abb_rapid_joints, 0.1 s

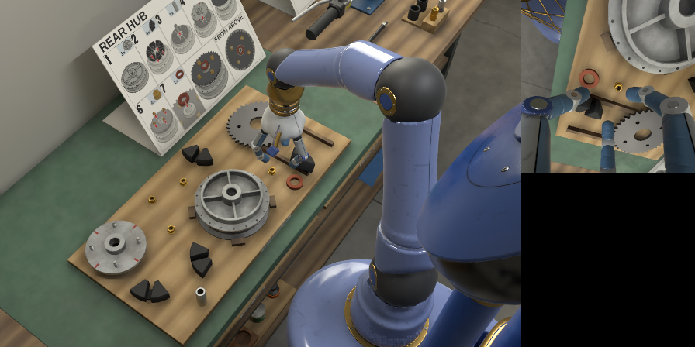R joints 43 16 25 114 -8 52 -9, 429 -143 99, 0 0 -100, 100 -9 0, 53, tips 0 -35 147, 30 17 147, -30 17 147. Torso joints 467. Camera -63 538 1157, 37 -46 -80, -77 -63 0
MoveAbsJ [42.7,15.8,24.7,114.1,-8.1,51.7,-8.7], vmax, fine, tool0;
g_MoveTo 52.8;
Set_thumb [0.0,-35.1,146.6];
Set_index [29.7,16.9,146.8];
Set_middle [-29.5,16.9,146.7];
Set_torso [466.9];

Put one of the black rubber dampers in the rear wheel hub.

MoveAbsJ [48.2,18.3,24.0,114.1,-9.4,49.4,-23.9], vmax, fine, tool0;
g_MoveTo 54.5;
Set_thumb [0.0,-35.7,146.6];
Set_index [30.8,17.4,146.7];
Set_middle [-30.4,17.4,146.6];
